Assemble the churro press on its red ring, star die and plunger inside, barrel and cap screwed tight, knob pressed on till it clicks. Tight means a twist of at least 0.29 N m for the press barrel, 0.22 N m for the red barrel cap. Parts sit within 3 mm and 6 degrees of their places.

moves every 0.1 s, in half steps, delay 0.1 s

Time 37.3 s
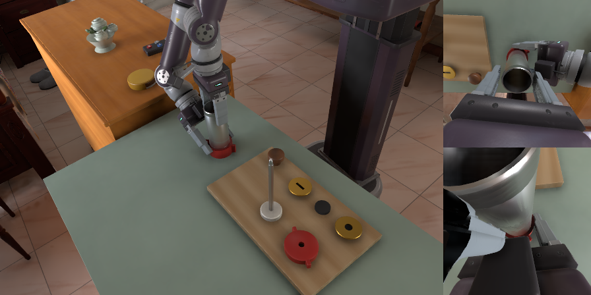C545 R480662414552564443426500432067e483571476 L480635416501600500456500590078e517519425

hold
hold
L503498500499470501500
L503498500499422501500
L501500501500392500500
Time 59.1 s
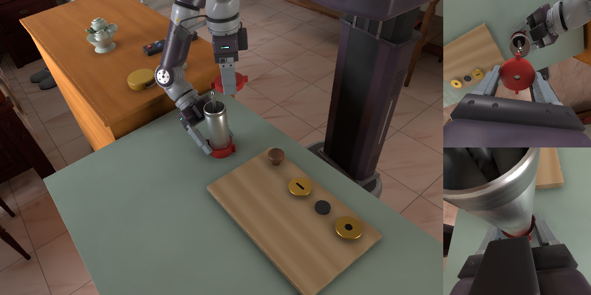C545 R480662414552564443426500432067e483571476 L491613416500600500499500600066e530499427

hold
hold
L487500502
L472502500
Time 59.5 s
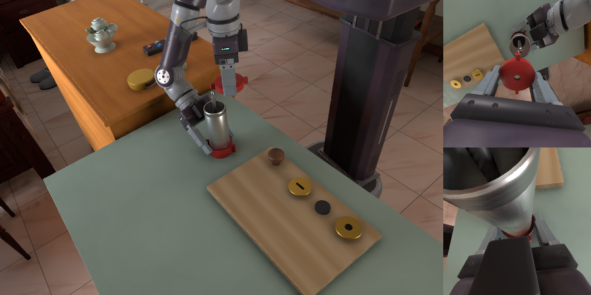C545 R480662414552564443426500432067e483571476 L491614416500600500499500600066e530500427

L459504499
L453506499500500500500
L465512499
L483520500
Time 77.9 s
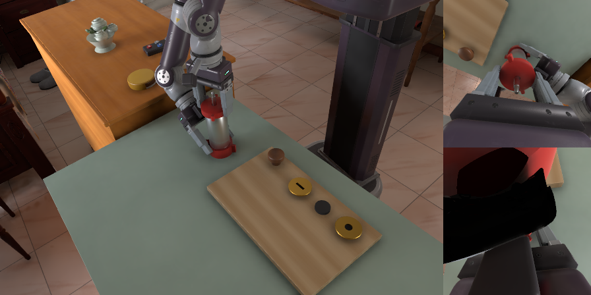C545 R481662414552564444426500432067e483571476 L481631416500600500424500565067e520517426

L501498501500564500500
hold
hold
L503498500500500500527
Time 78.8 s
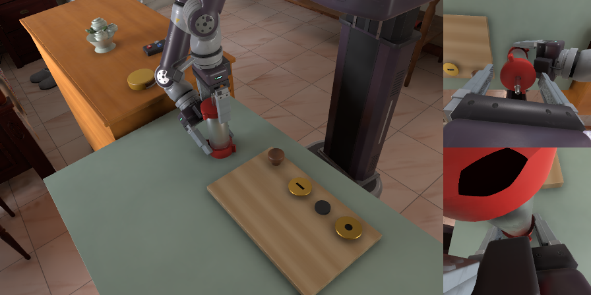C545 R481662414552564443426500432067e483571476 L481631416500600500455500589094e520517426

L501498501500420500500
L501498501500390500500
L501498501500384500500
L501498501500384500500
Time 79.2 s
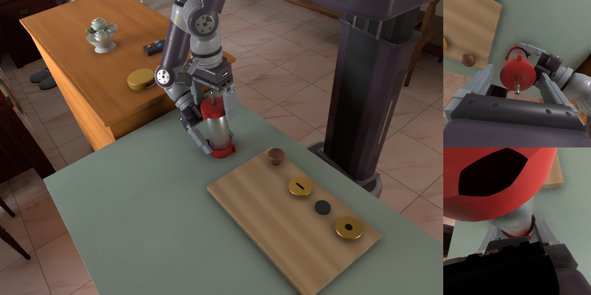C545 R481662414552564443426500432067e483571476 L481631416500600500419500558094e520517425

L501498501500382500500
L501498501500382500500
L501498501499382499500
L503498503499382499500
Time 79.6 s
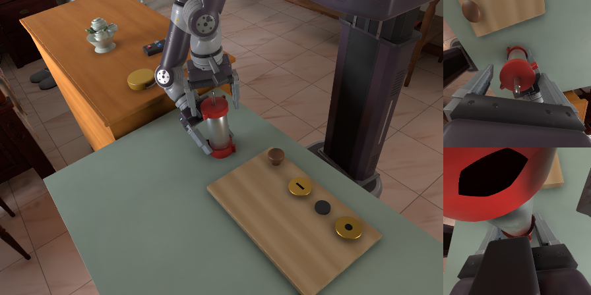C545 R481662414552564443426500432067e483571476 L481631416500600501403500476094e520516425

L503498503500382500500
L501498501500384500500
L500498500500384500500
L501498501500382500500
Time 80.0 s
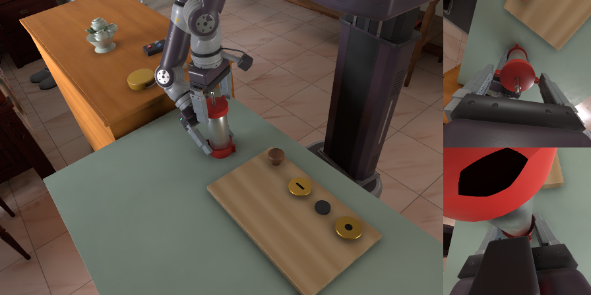C545 R481662414552564443426500432067e483571476 L481631416500600500455500411094e520516426

L501500501500382500500
L501498501500384500500
L501498501500384500500
L503498503500382500500
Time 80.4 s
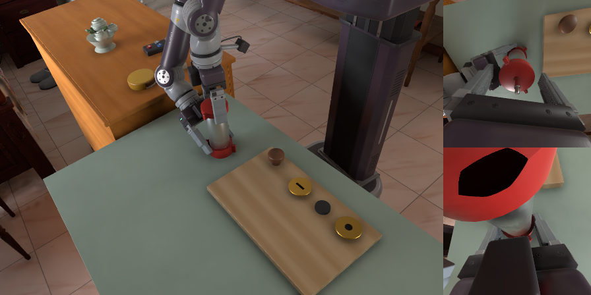C545 R481662414552564443426500432067e483571476 L481631416500600500538500407094e520517426

L501498501500382500500
L501498501500404500500
L503498500499432501463
L503498500499462501500
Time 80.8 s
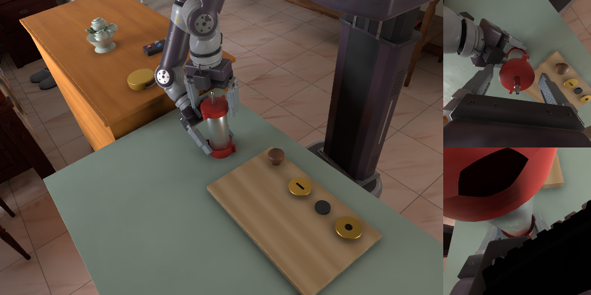C545 R481662414552564443426500432067e483571476 L481631416501600500593499463094e520517426

L501498501500484500500
hold
L503498503500502500500
L503498503500538500500
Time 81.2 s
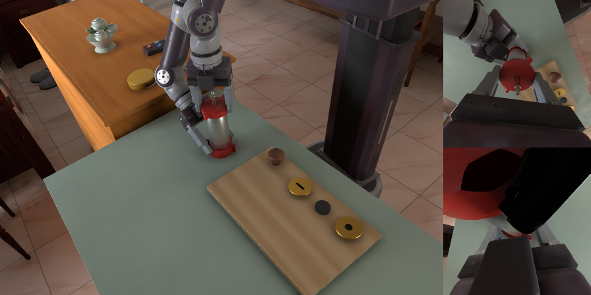C545 R481662414552564443426500432067e483571476 L481631416500600500598500481067e520517426

L501500501500584500500
L503500500501612499500
L503500500501620499500
L503500503500622500500
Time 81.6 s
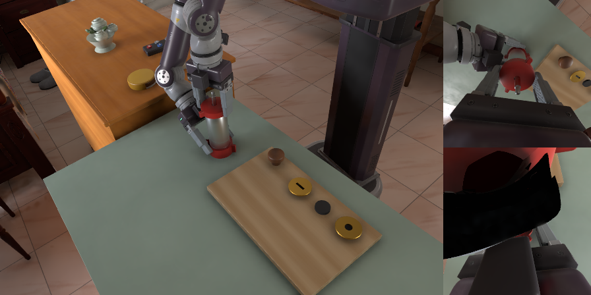C545 R481662414552564443426500432067e483571476 L481631416500600500576500436067e520517426

L503500503500622500500
L503500503500622500500
L503500500500622500500
L503500500499622499500
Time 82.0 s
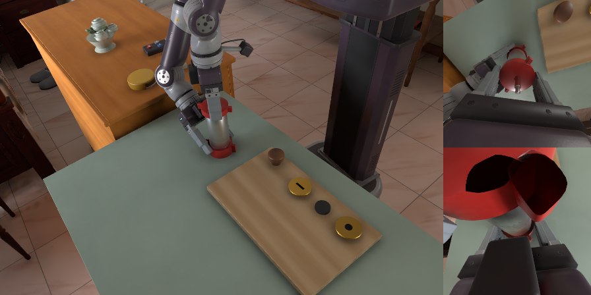C545 R481662414552564443426500432067e483571476 L481631416500600500498500400067e520517426

L501500501499622499500
L503500503499622499500
L504500501500620500500
L504500501500620500500
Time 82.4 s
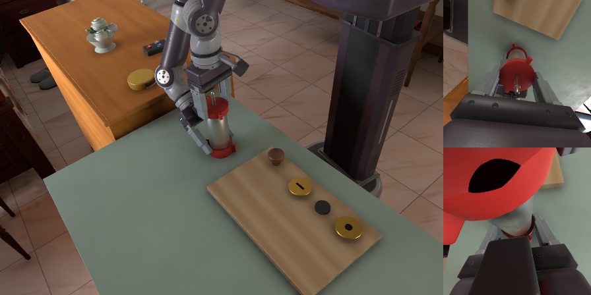C545 R481662414552564443426500432067e483571476 L481631416500600500421500439067e520517426

L503500500499622499500
L503500500499622499500
L503500500499620499500
L504500501499598499500
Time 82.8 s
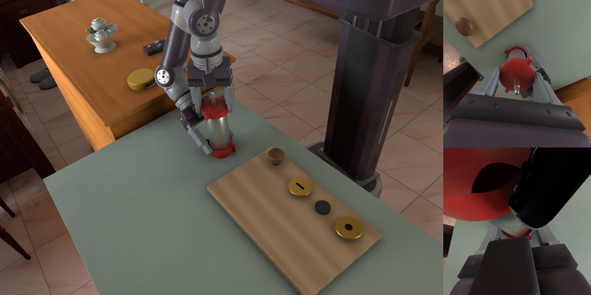C545 R481662414552564443426500432067e483571476 L481631416499600500403499523067e520517426

L504500501499566499500
L503500500499544499500
L503500500500538497500
L503500500499528499500
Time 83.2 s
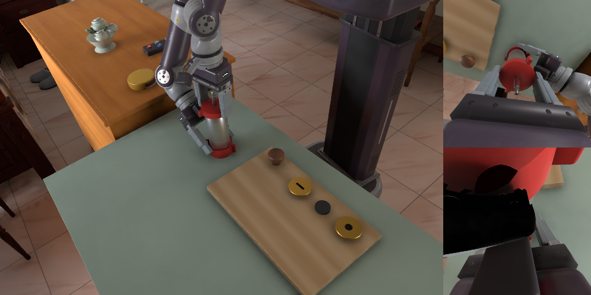C545 R481662414552564443426500433067e483571476 L481631416499600500429499570067e520517426

hold
hold
L503500500499502499527
hold
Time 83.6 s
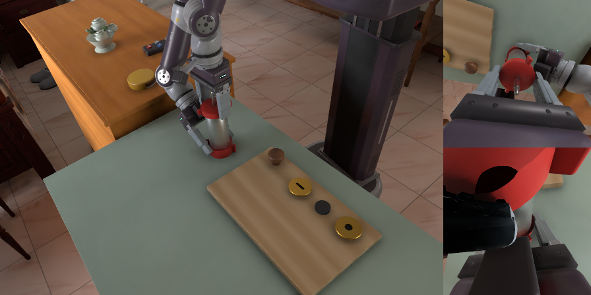C545 R481662414552564443426500433067e483571476 L481631416499600500437499578067e520517426

hold
L501496501
hold
L501484501
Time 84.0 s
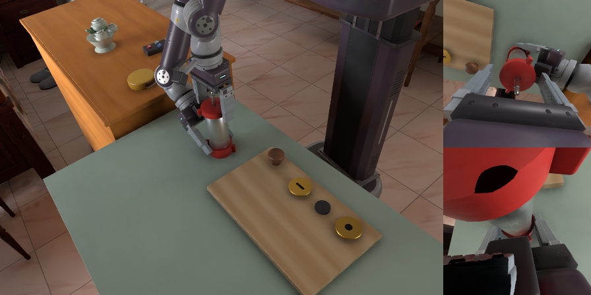C545 R480662414552564443426500432067e483571476 L481631416500600500438500578094e520517426

L501466501500500500496
L516450510500494500500
L534446522500486500487
L561464534500474500500
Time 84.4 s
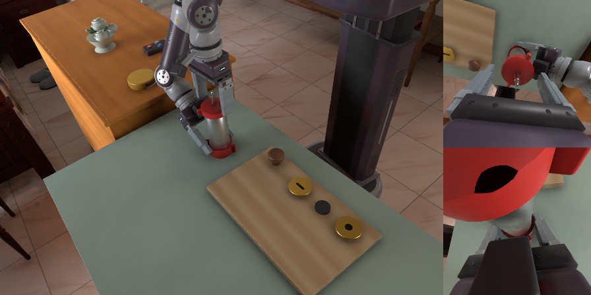C545 R480662414552564443426500432067e483571476 L482625416500600500437500577090e523512427

L587492540501462499494
L592522514501454499500
L582546473501452499495
L568566438501452499500
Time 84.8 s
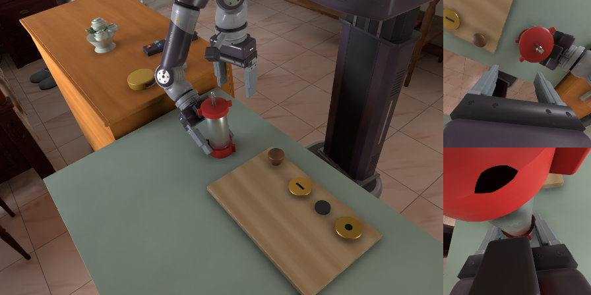C545 R481662414552564443426500432067e483571476 L497623422500600500419500559075e529504429

L561574420500454500496e492554428
L555572417499456499500e496558424
L552566423499458499500e502556426
L541552440497468500500
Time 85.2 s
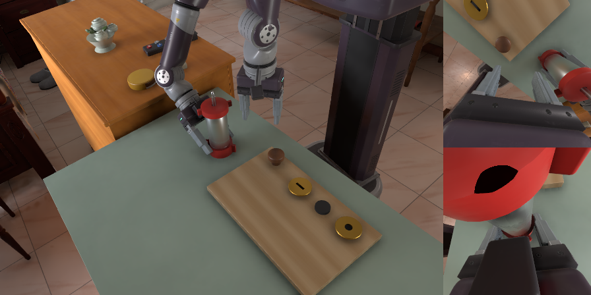C545 R480662414552564443426500432067e483571476 L509637407500600501404500529066e529514415

L529536459499478501500
L517518477499488501500
L507506493497496500497
L501500499497500500497
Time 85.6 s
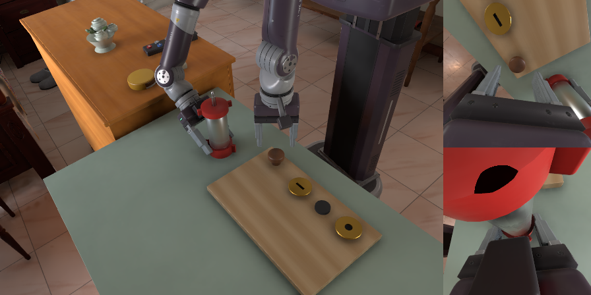C545 R480662414552564443426500432067e483571476 L516646397500600501401500512066e531521406

hold
hold
hold
L501512501
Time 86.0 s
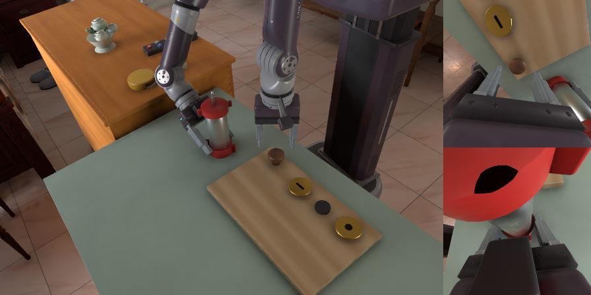C545 R480662414552564443426500432067e483571476 L516646397500600500401500512063e530521406

L501526501
L501542501
L500548500
L501542501
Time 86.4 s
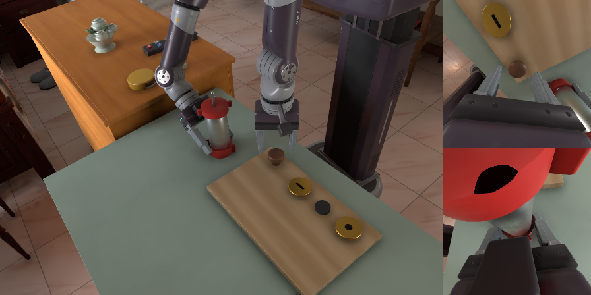C545 R481662414552564443426500432067e483571476 L516652397500600500401500512063e529526405

L501530501
L503518503
hold
hold
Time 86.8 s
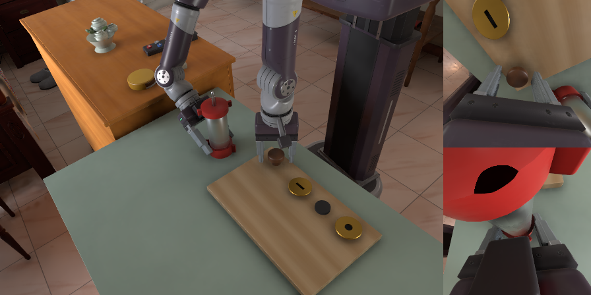C545 R481662414552564443426500432067e483571476 L516659397500600500401500512063e528533404

hold
L500498503500500500468
hold
hold
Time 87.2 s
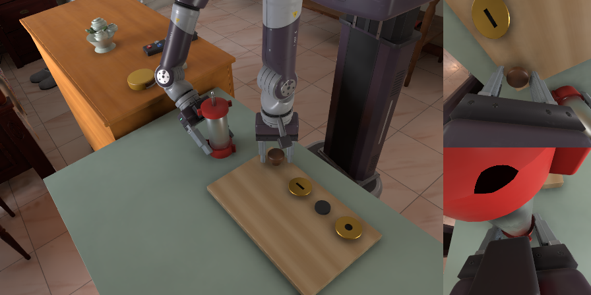C545 R481662414552564443426500432067e483571476 L516659397500600500401500512041e528533404

hold
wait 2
L501482501
L500464500
L496440504
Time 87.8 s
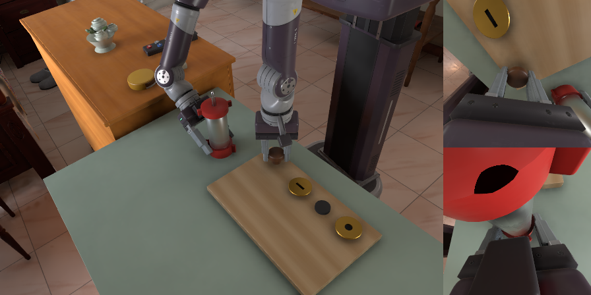C545 R481662414552564443426500432067e483571476 L516657397500600500401500512040e528532404

L489420511
L475404520
L462398527501498499500
L455396532
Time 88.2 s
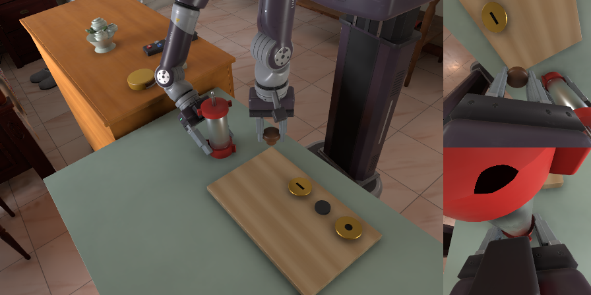C545 R481662414552564443426500432067e483571476 L512640399500600499401500511040e530518409

L452398535
L447406538
L443416542
L434432548
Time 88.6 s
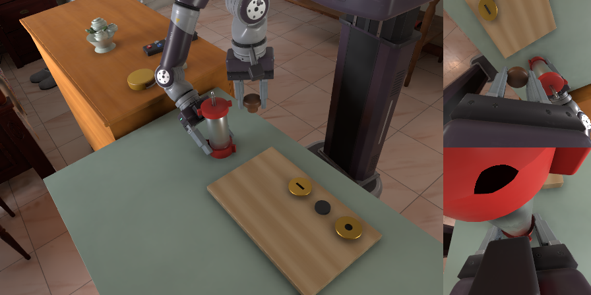C545 R481662414552564443426500432067e483571476 L502620407500600500401500511040e533503419

L429448551500498500500
L429466551
L434478548
L448488539
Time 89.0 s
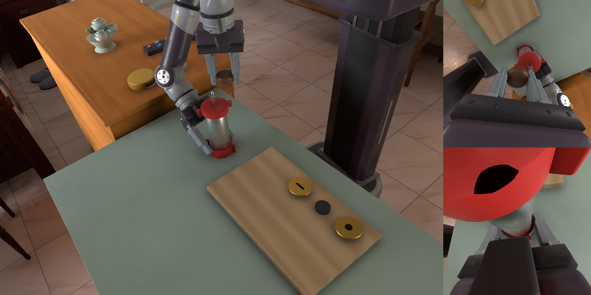C545 R481662414552564443426500432067e483571476 L487610416501600499400501510040e531499427

L465496527
L483502514501500501500
L496504504
L503506500
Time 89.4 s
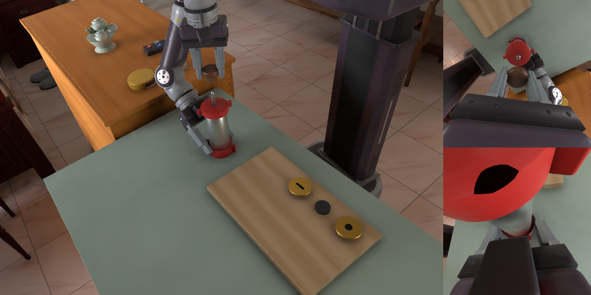C545 R481662414552564443426500432067e483571476 L481610421500600500400500510040e527501431

L503506500
hold
L501500501
hold
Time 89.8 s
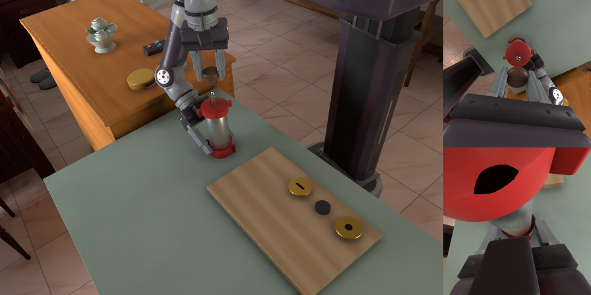C545 R481662414552564443426500432067e483571476 L481611421500600500400500510040e527502430

hold
L503498500
L503498494
L501500490
L501500490501500501500
L501500490
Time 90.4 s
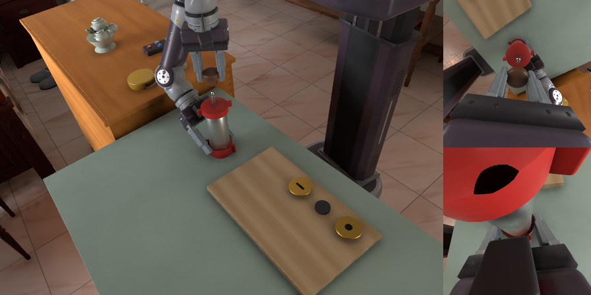C545 R481662414552564443426500432067e483571476 L481611420500600500400500510040e527502430

L501500490
L501500490
L501500490
L503504491
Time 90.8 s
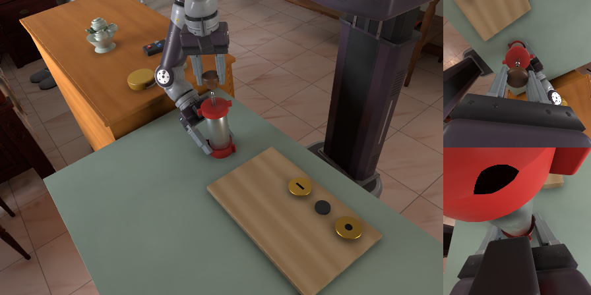C545 R481662414552564443426500432067e483571476 L481612417500600501400500510040e527503428

L501506493
L500506497
L501504501
L503502503
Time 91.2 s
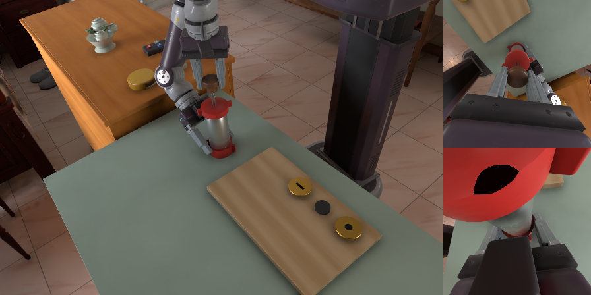C545 R481662414552564443426500432067e483571476 L481613416500600501400500510040e526504427

L503502503
L501504501
L501504501
L503502500
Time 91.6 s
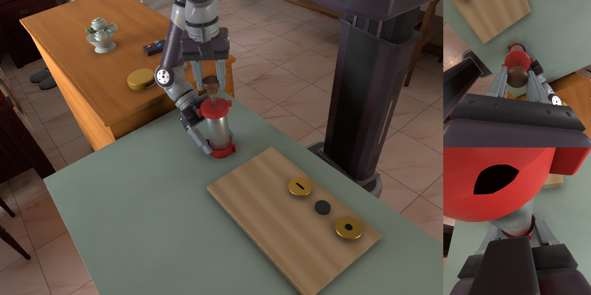C545 R481662414552564443426500432067e483571476 L481614416500600501400500510040e526505427

L503502500
L501504501
L501504501
L503504503
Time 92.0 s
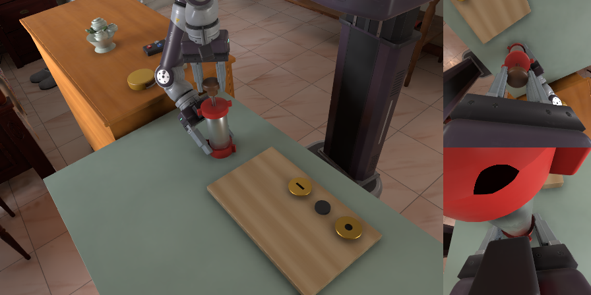C545 R481662414552564443426500432067e483571476 L481615416500600501400500510040e525505427

L503504503
L501504501
L501502501
L501502501
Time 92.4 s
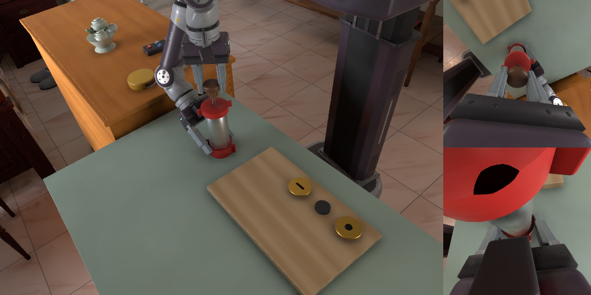C545 R481662414552564443426500432067e483571476 L481617416500600501400500510040e525506427

L501504501
L501506501
R501498501500500500500 L501498501
hold
hold
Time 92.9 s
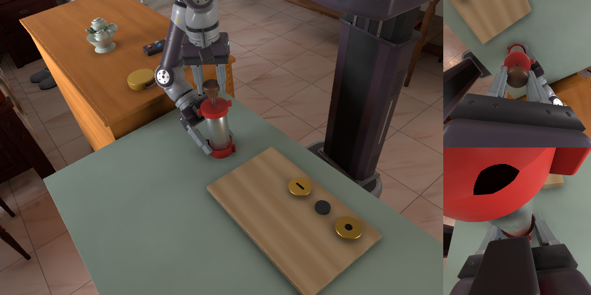C545 R481662414552564443426500432067e483571476 L481617416500600500400500510040e525506427

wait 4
L503502500
L503504500
L503506500
L501510501
L501512501
L504516501
L504518501
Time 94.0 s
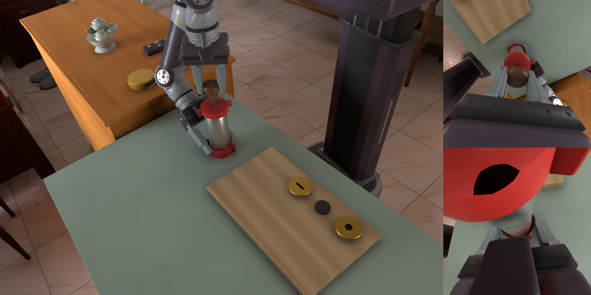C545 R481662414552564443426500432067e483572476 L480617416500600500400500510040e524506427

L503520500
hold
R500500500 L500500500
L501500501
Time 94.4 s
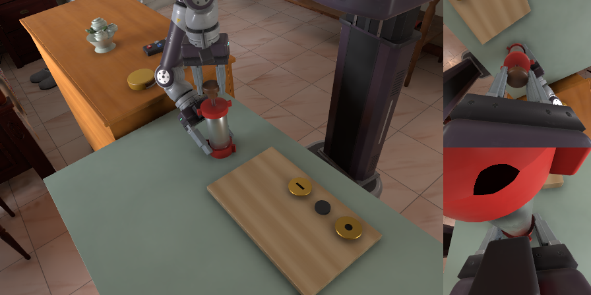C545 R481662414552564443426500432067e483572476 L480617416500600500400500510040e524507426

hold
hold
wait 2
L504498501
hold
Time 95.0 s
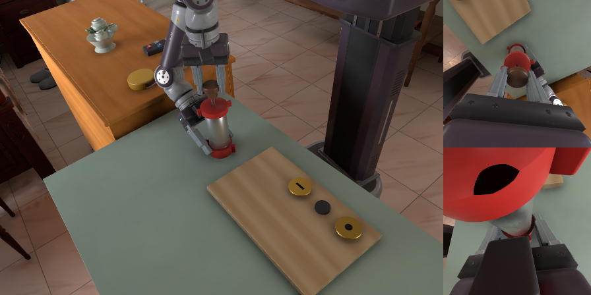C545 R480662414552564443426500432067e483572476 L480617416500600500400500510040e524507427

R501500501500500500523 L504496501500500500530
hold
hold
hold
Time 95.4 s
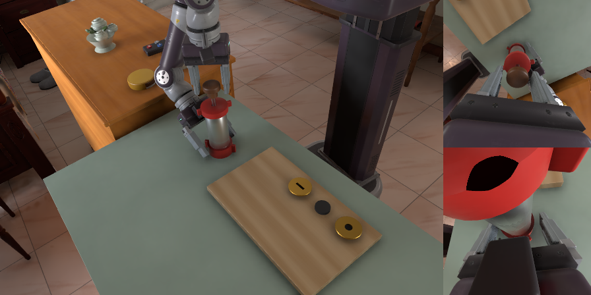C545 R480662414552564443426500432090e483572476 L481617416499600500400499510069e525506427

R501496501 L501494501
R494488509 L501480501
R488478519 L501460501
R476464530 L501432501
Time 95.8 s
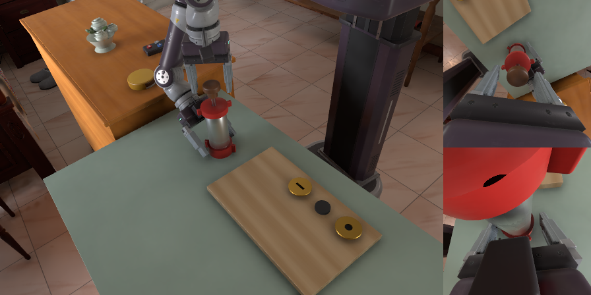C545 R480661415552564443426500432090e482571476 L481615416499600500400499510070e525505427

R467454540 L501410501
R458444549 L501400501
R456442552 L501406501
R458444549 L501424501
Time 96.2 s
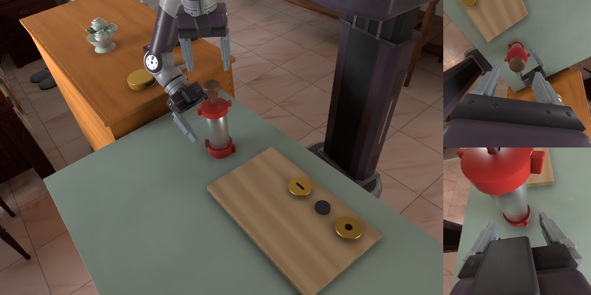C545 R473653422552564443426500433090e477561480 L481599416499600500400499510070e532495429

R463450544 L503448500
R471462533 L503472500
R482474522
R493486510
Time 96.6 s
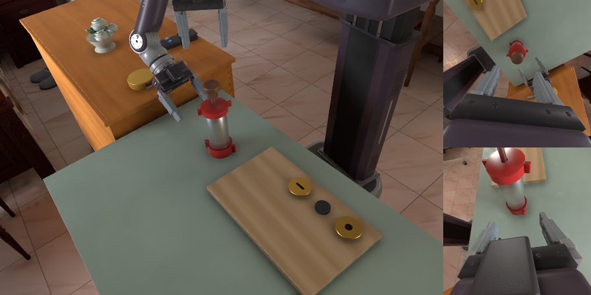C545 R465643431552564443426500433090e472552486 L481587416499600500400499510070e537490430

R499494504
hold
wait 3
R503498500
R504498499
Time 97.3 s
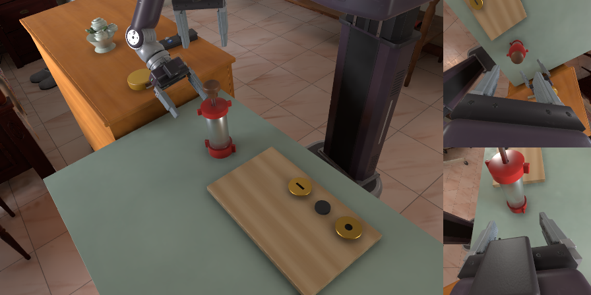C545 R463641433552564443426500432090e471551487 L481587416499600500400499510070e537490430

hold
hold
hold
hold
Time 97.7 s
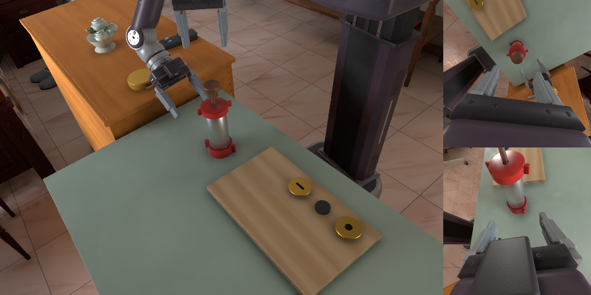C545 R464641432552564443426500432090e471551487 L481587416499600500400499510070e537490430

hold
hold
hold
hold
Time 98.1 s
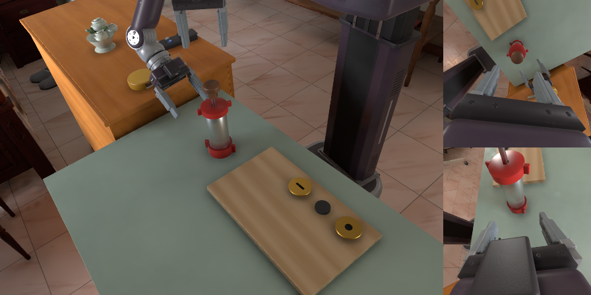C545 R464641432552564443426500432090e471551487 L481587416499600500400499510070e537490430

hold
hold
hold
hold
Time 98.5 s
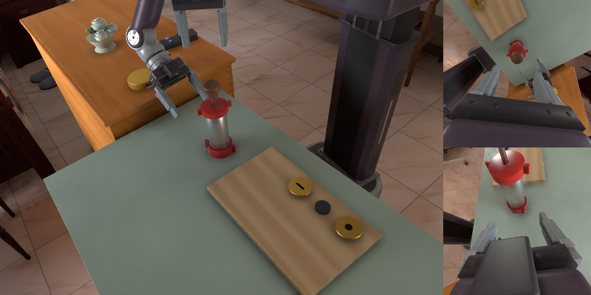C545 R464641432552564443426500432090e471551487 L481587416499600500400499510070e537490430

done
